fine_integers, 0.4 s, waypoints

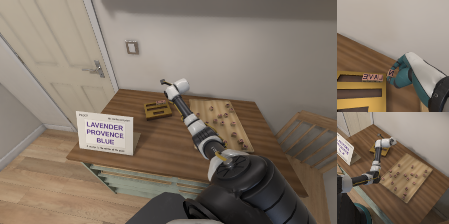R 607 -524 950, 34 13 -93, 69 -70 16, 9, tips 15 29 124, 16 63 125, 7 45 63, -10 42 56, -22 42 51. Base. Head -40 42. Camera 69 -59 1470, 55 -47 -69, -64 -77 2
60697,-52362,95022,28288,12011,5801,941,1469,2931,12427,1589,6258,12530,667,4485,6294,-1003,4203,5630,-2172,4156,5144,0,0,0,-6981,7404

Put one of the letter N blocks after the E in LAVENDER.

64590,-44396,94232,26106,15976,6268,0,1701,4669,11827,1834,4558,11946,666,4487,6286,-1048,4155,5680,-2104,4068,5210,21,12,-1,-6953,7387
